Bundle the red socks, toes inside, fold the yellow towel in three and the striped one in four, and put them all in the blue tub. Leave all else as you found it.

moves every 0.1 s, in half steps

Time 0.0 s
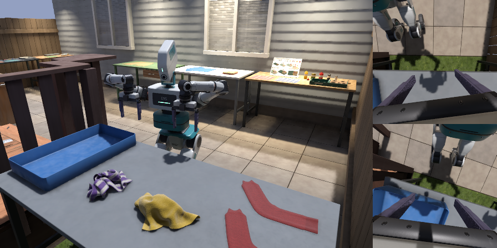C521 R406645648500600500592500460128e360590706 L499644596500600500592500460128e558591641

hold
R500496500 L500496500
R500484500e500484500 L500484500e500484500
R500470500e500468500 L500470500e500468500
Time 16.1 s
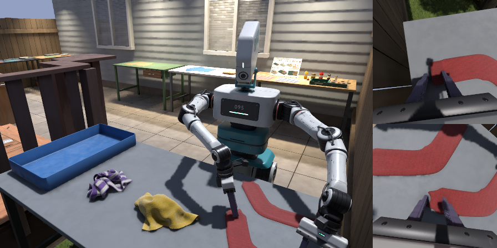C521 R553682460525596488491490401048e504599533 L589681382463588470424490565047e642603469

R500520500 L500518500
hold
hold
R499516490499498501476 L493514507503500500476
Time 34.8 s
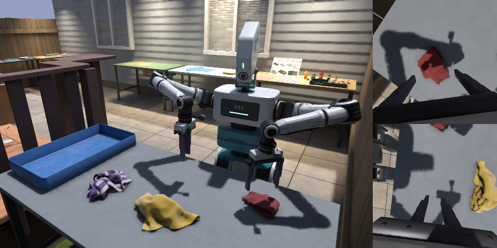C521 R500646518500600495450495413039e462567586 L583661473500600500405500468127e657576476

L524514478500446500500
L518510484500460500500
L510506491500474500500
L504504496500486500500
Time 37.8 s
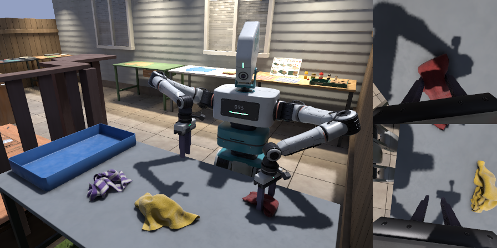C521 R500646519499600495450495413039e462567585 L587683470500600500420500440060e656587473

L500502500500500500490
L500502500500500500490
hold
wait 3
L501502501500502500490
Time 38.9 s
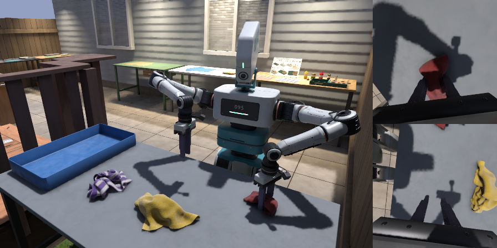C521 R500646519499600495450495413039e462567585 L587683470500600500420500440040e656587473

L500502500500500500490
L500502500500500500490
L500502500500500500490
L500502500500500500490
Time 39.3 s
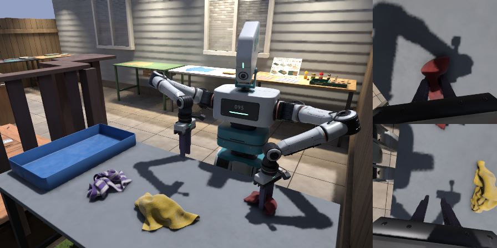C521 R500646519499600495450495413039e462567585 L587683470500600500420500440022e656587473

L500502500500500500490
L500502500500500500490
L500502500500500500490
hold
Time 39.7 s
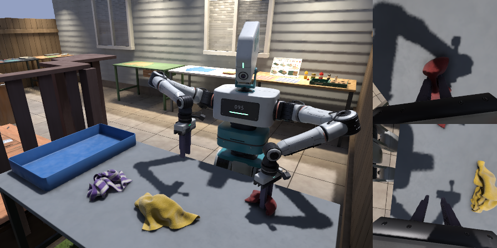C521 R500646519499600495450495413039e462567585 L587683470500600500420500440018e656587473

L500502500500500500491
L500502500500500500491
L500502500500500500491
L500502500500500500492
L500502500500500500492
L500502500500500500492
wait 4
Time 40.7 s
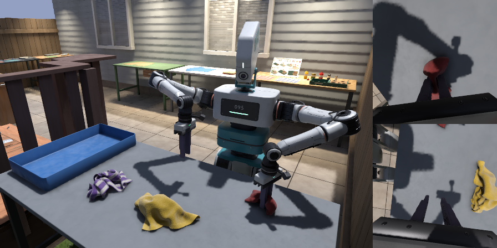C521 R500646519499600495450495413039e462567585 L587683470500600500420500440016e656587473

hold
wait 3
L500484500
L501462499
L502434496
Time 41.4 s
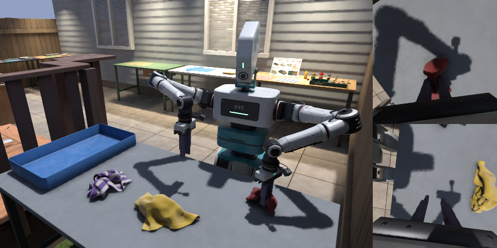C521 R500646518499600495450495413039e462567585 L587678470500600500420500440016e657585474

L503412492
L510404475499500501500
L517410457494500503500
L528418439494500503500e533478521
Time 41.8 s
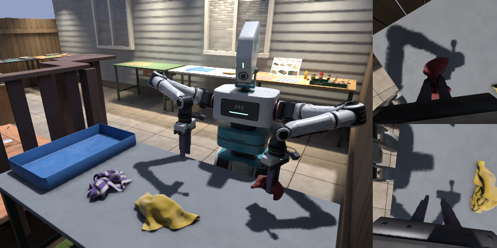C521 R500646518500600495450495413039e462567585 L590657463498600497420497440016e663580478

L533422426493502504500e530482521
L533426421493502504500
L533428421491500505500
L532430422490500504500
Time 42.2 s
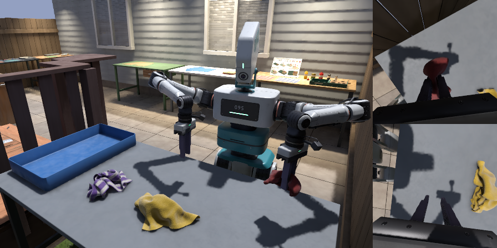C521 R500646518499600495450495413039e462567586 L597641445494600492420491440016e669577481

L530434429490500504500
L522452447
L514468465496500501500
L505484482
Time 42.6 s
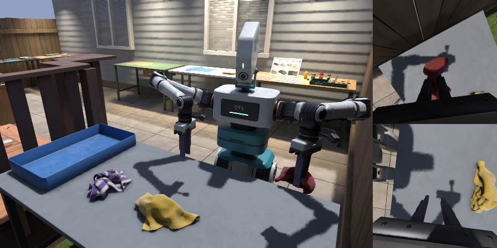C521 R500646518499600495450495413039e462567586 L602631435493599489420488441016e670575482

hold
hold
hold
L500502500499500501500
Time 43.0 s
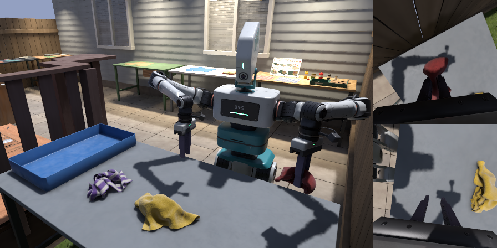C521 R500646518499600495450495413039e462567586 L602631435493599488420487441016e669575482

hold
hold
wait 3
B500500498
B500500496
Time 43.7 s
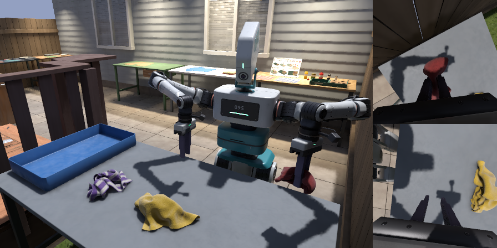C521 R500646519499600495450495413039e462567586 L601631435493599488420487441016e670575482

B499500493
B499500491
B499500489
B499500487
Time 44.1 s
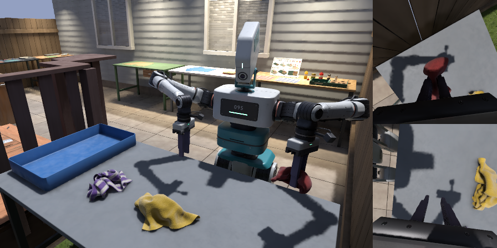C521 R498646521499600495448495415039e462567589 L598631435493599488419487443016e667575480

B499500485
B499500484
B499500484
B499500484
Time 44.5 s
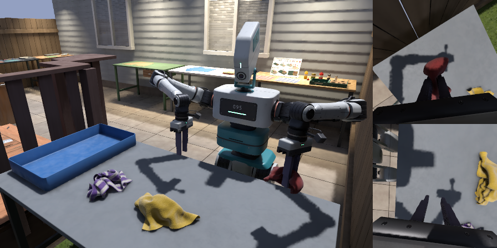C521 R495646526499600495444495417039e463567596 L590631435492599488416487447016e662575477

B499500484
B499500484
B499500485
L500500500500502500500 B499500486
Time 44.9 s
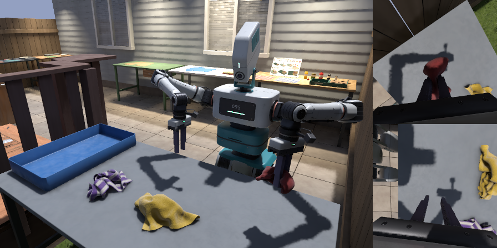C521 R493646531499600495440495420039e464567602 L583631435491599489414487451016e657575474

B499500488
B499500489
B499500491
B500500494
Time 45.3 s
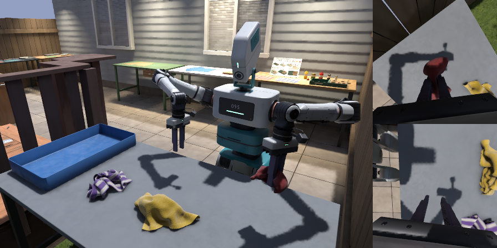C521 R491646535499600495437495422039e464567607 L578631436491599489412487454016e653575472

B500500497
hold
B500500498
B500500496
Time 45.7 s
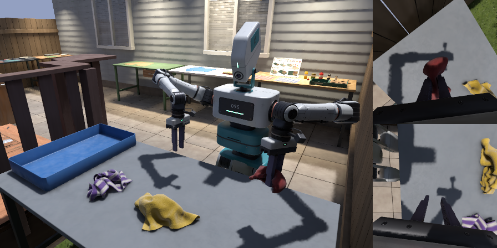C521 R491646535499600495437495423039e465567608 L577631436491599489412487455016e652575472

B499500493
B499500491
B499500489
B499500487
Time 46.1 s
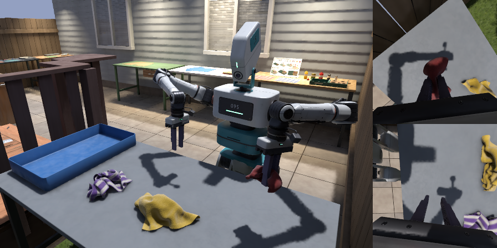C521 R489646538499600495435495425039e465567611 L573631437491599490411487457016e649575470

B499500485
B499500484
B499500484
B499500484
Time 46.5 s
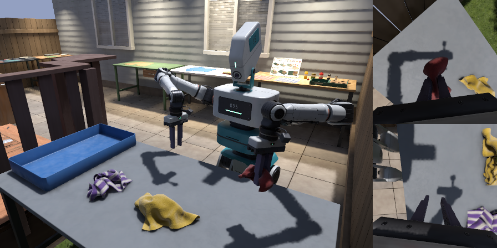C521 R487646543498600495431495428039e467567618 L566631438490599490409487461016e644575468

B499500484
B499500484
B499500485
B499500487
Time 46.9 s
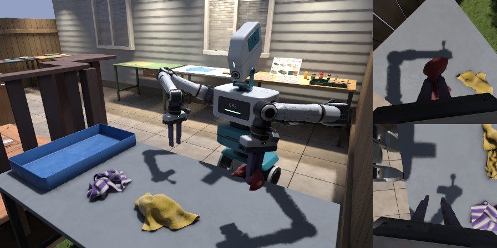C521 R486646548498600495428495431039e469567624 L560631439490599490407487465016e638575466

B499500489
B499500490
B499500492
B500500495
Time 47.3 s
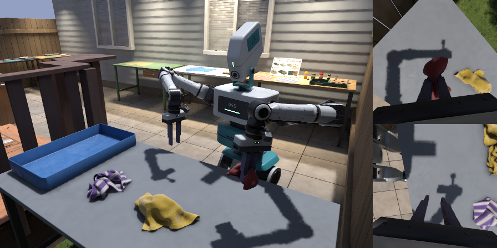C521 R485646552498600495426495433039e470567628 L555631441489599491406487469016e635575465

hold
B500500499
B499500497
B499500494
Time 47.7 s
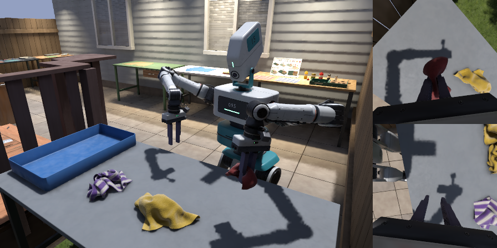C521 R485646553498600496425495434039e470567629 L554632441489599491406487469016e634575464

B500500492
B500500490
L500500500 B499500488
B499500486
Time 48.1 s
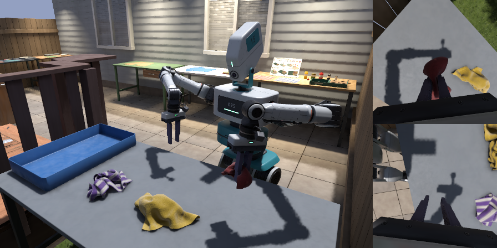C521 R484647556498600496423496436039e472567632 L550632442489599491405487472015e630575463

B499500485
B499500484
B499500484
B499500484
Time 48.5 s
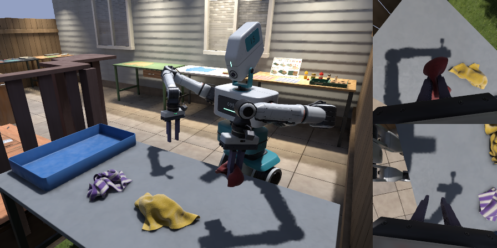C521 R483646561498600496420495440039e474567638 L544631444489599492404487476015e624575462

B498500484
B498500484
B499500486
B500500488
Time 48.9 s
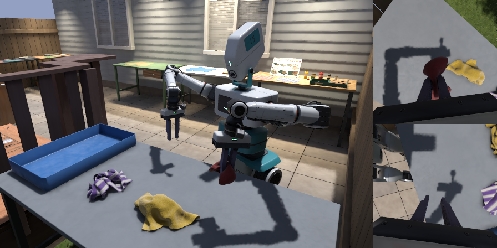C521 R482646567497600496417495444039e477567644 L537631448488599492403487482015e619575461

B500500489
B499500491
B499500494
hold
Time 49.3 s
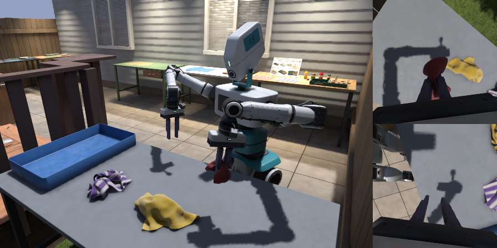C521 R481646570497600496416495446039e479567647 L533631449488599493402487484015e615575460

B500500498
B500500493
B499500485
B498500476
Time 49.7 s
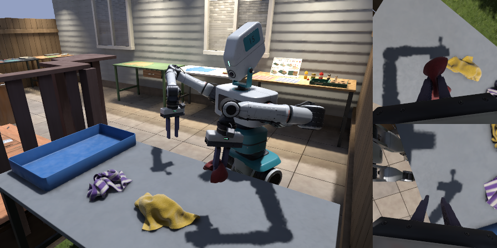C521 R481646573497600496415495448039e480567650 L530632451488599493402487486015e613575459

R500500503 L499498501 B497500468
B497500460
L499500501 B497500452
B496501445
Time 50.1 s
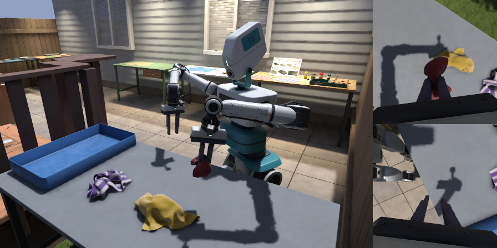C521 R481646585497600496410495457039e489567664 L517631458487599494401487496015e598575459

L499500501 B496501439
B495500434
B495500430
R500500503 B495500426
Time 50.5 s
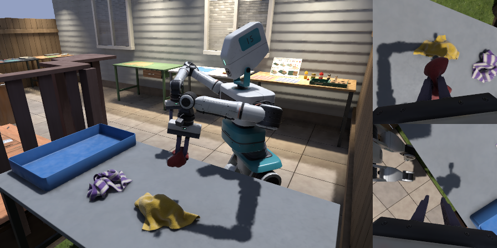C521 R484647610496600497403495478039e508567683 L492631479486599497402487518015e573575461

B495500422
B494501420
B494501420
L500500500 B494500420
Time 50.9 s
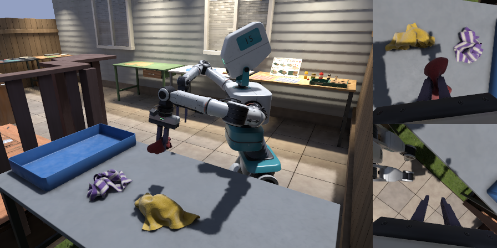C521 R495646637495600498400495502039e535568702 L470631507486599500410487541015e544575470

B494500420
B494500422
B495501425
B495501429
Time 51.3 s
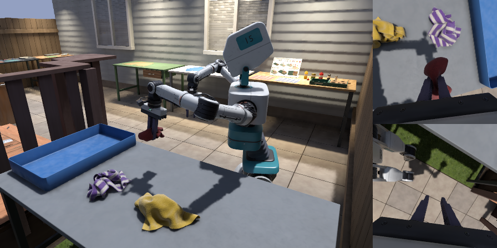C521 R511646660495600499403495526039e566568713 L456631540487599504422487562015e519575486

B495500434
B496500440
L501498499 B496500445
R499500499 B497500452
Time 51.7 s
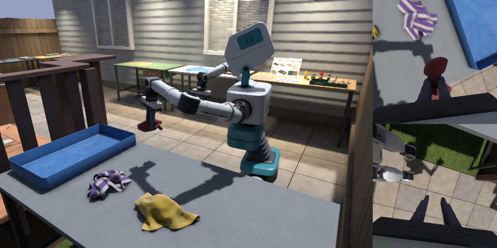C521 R527646675495600500410495544039e591568717 L450631567487599506435487575015e502575503

B497500460
B498500468
R499500499 B498500475
B499500484
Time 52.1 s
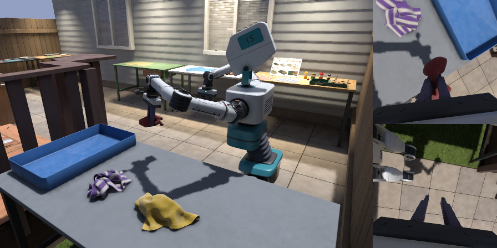C521 R537646681495600501415495553039e605567717 L449631582488599507444487582015e494575513

R499500499 L500500497 B500500493
B504500499
B513500500
B525500500
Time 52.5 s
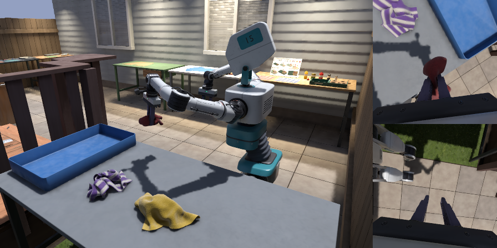C521 R536646683495600501416495554039e605567718 L448631585488599508445487582015e492575515

B537500500
B546500500
B553500500
B559500500
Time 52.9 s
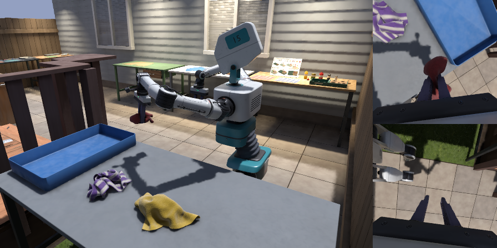C521 R520646693495600501416495554039e588567728 L431631595488599508445487582015e476575525

B563500499
B565500499
B564500500
B562500500
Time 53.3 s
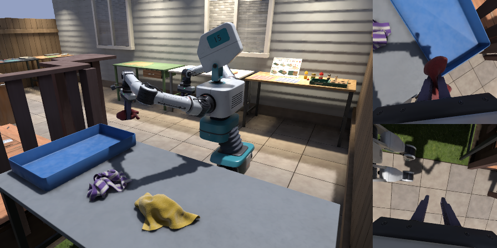C521 R496646709495600501416495554039e564567743 L407631611488599508445487582015e451575541

B558500500
B552500500
B544500500
B535500500
